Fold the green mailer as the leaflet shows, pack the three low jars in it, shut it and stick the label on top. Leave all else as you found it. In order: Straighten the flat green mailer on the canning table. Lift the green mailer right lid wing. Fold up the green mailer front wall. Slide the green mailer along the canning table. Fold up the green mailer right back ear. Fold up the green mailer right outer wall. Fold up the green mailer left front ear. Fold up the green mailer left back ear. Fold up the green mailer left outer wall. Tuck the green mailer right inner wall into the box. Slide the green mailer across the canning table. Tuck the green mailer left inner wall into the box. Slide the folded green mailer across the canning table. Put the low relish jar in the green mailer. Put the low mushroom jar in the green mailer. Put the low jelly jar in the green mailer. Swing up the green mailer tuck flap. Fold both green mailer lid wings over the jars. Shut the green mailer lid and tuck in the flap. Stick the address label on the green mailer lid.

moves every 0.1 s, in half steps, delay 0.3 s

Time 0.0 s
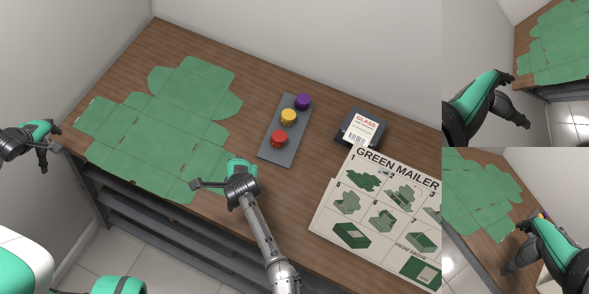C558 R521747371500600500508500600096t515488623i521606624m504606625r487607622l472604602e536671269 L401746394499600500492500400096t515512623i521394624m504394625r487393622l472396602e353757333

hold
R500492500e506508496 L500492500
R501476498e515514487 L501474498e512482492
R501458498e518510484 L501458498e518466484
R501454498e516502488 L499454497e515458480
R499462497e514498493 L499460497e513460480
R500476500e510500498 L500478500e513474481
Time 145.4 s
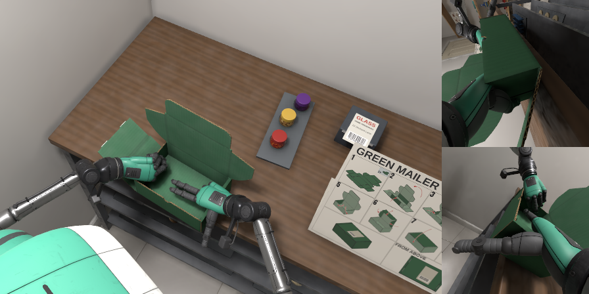C558 R501781371480596519417473549096t604487578i527646594m504656600r491532585l484534575e553745272 L469774402538550578410500544000t512461624i525451625m507449624r490457556l478459551e365740325

R502518505501512512500 L501514503
R501514507501512512500
R503510508501510512500 L500514504
R506510511500506509500l500498496 L502512505
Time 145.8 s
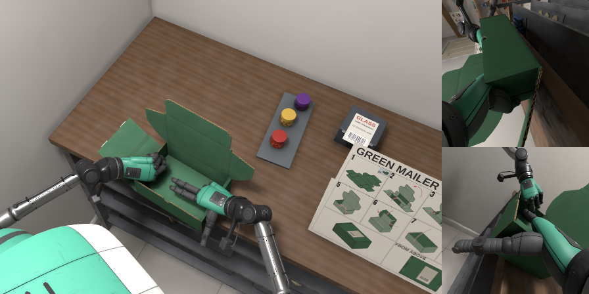C558 R500780371474594523419466548096t604488577i527646594m504656600r491529584l484532575e552746270 L469774402538550578410500544000t512462624i525451625m507449624r490457556l478459551e365740325

R511510516499502506500
R516510518498498505500
R518512519497496503500 L503512503
R520512520497496503500 L503512503t506470485i494514493
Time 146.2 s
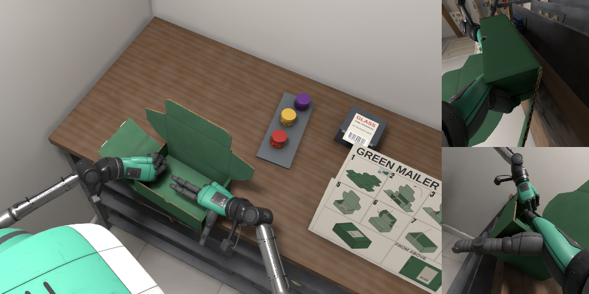C558 R500779372469592525421461547096t604488577i527646594m504656600r491528583l484531574e551747270 L469774403538550578410500544000t512462624i525451625m507449624r490457556l478459551e366741325

R521512518497496503500t499500501l500498496 L503512503
Rt498500503
Rt497500504 L502514501
Rt498501505
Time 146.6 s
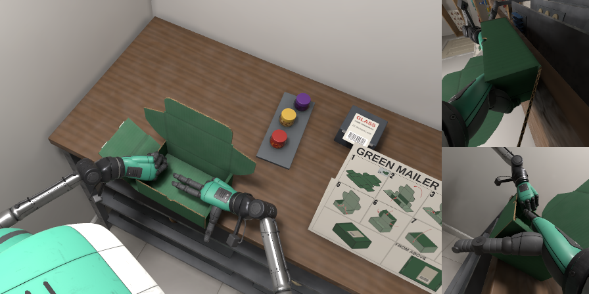C558 R501779375467591524419460543096t605488577i527646594m504656600r491528583l484531574e551746273 L469774403537550579409500542000t512462624i525451625m507450624r490457556l478459551e366741325

hold
hold
L504510502
R513512506495504502500 L504506502
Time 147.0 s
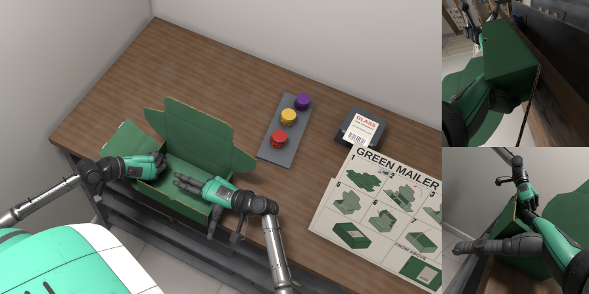C558 R502779376467591523418460541096t603486579i527646594m504656600r491528583l484531574e550746275 L469774404536550579409500541000t512463624i527451625m507450624r490457556l478459551e366741325

R512514503492504499500 L505502502
R513516501491504496500 L505498502
R512518499490504493500
R511522496490504493500
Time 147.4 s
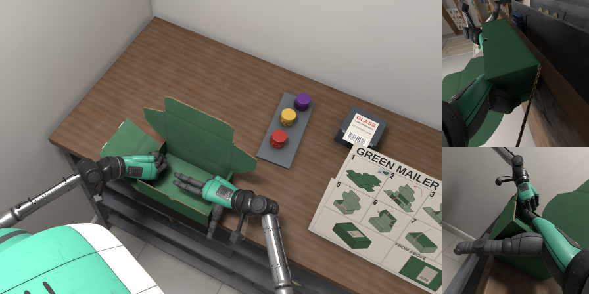C558 R502779376468592522417462541096t602487581i527646594m504656600r491528583l484531574e551745275 L469774404536550579409500542000t513463624i527451625m507450624r490457556l478459551e367741326

R508524497
R505528498492506499500 L503500499
R505532498
R505536498493506501500 Li492515493m498509495
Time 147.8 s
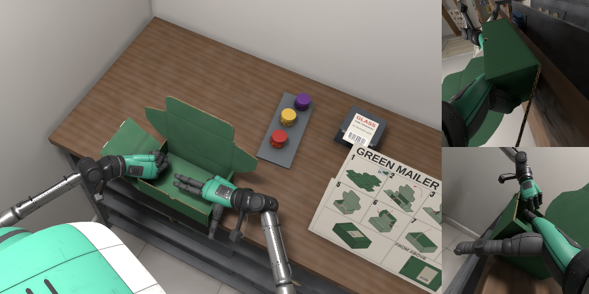C558 R503780375472594520416466542096t602487581i527646594m504656600r491529583l484532574e551744276 L470774404537549579409500542000t513462624i527451625m507450624r490457556l478459551e367741326

R504540500494506504500
R504544500
hold
hold
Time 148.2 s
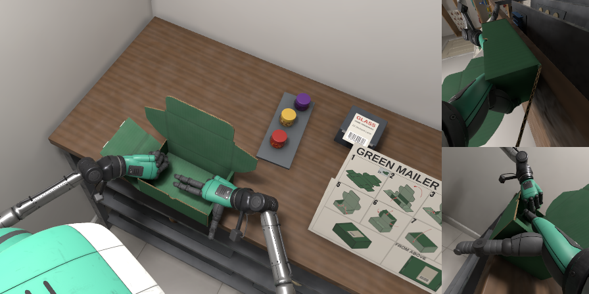C558 R503780375472594520416466541096t602487581i527646594m504656600r491529583l484532574e551744276 L470774404537550579410500543000t513462624i524450626m505449624r490457556l478459551e367741326

R503534499495506507500 Lt504471486m500510494
R501524498499506508500 L502500501
R501516498500506511500 L504502502
R503510497500506511500 L504502500505502498500
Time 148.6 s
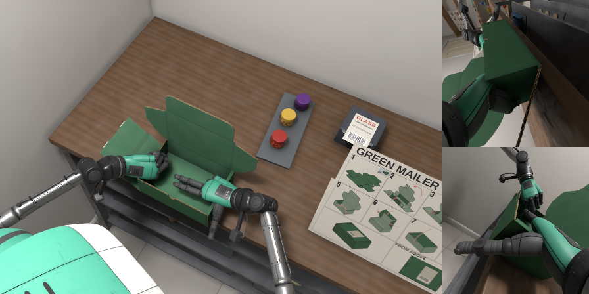C558 R503780375472594521416465541096t602487580i527646594m504656600r491529583l484532573e551744276 L470774404537550578410500543000t512462624i523450626m505449624r490457556l478459551e367741326

R511506494e505502483 L511502494
R523506488499506506500t498500503e512500477 L523502488
R537506481t497500504l500498495 L538502479
R548506475t497500504 L546502474
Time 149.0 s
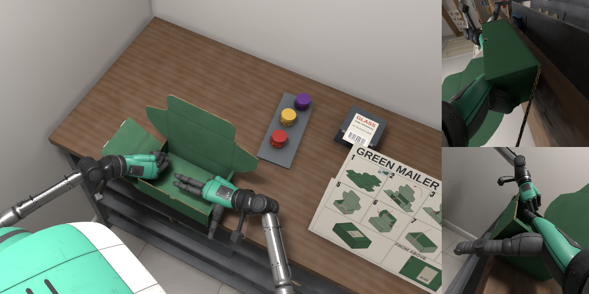C558 R502779375468592522417462541096t602487581i527646594m504656600r491528583l484531573e551745275 L470774404537550578410500543000t512462624i523450626m504449624r490457556l478459551e367741326

R556506472t497500503 L552504471
R559506471t499502503 L556504468t504471486
R559506471t500502502 L554504467e543536477
R556506472 L550504470e543532477
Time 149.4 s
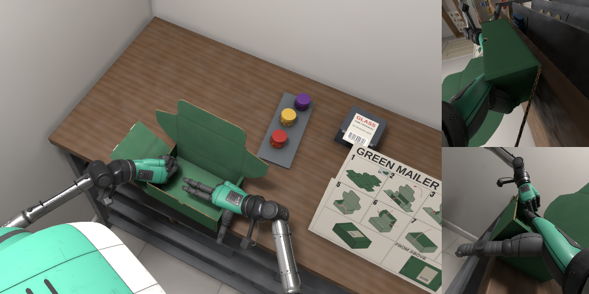C558 R510779371467592523418460541096t599486584i527646594m504656600r491527582l484531572e554745270 L478774400537550578410500543000t511462624i523450626m504449624r490457556l478459551e372745325

R546508479 L541504477e535524480
R535510485 L531504483
R524514491 L518504488t503471486m501511493
R516520494 L510504493
